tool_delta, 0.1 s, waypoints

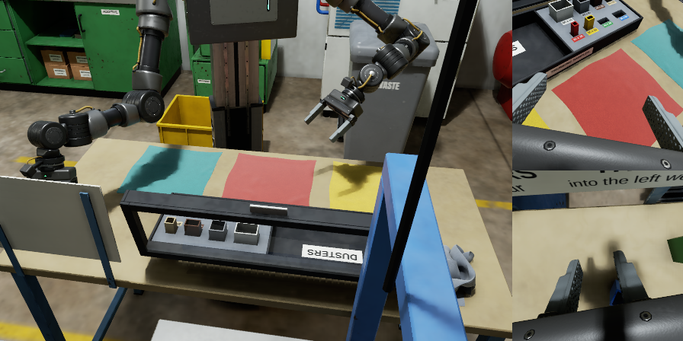R -530 770 851, 2 91 -42, -100 0 -3, 36. L 191 664 1105, -70 57 -43, -52 0 85, 110. Base. Camera 884, 0 60 80, 100 0 0

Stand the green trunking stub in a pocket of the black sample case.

R494604502504500494500 L500500501 B500500501
